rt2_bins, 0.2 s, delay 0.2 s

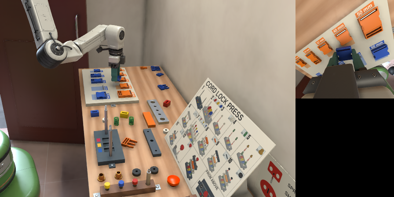R 664 -140 67, 0 0 -100, -59 -81 0, 44. Base. Camera 134 -1402 681, 44 76 -47, 88 -47 6

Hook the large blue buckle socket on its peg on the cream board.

0 107 129 120 128 128 150 152 128 128 128
